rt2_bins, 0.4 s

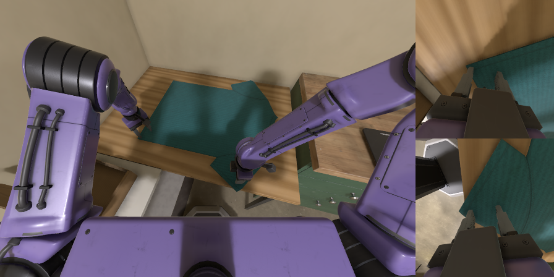R 301 -129 26, 0 0 -100, 100 -2 0, 50. L 523 324 27, -1 0 -100, 72 -70 -1, 50. Base. Head 0 58. Camera 119 0 606, 53 0 -85, 0 -100 0

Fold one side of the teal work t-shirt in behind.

0 128 128 121 128 128 128 121 128 128 121 128 128 128 119 128 128 128 128 128
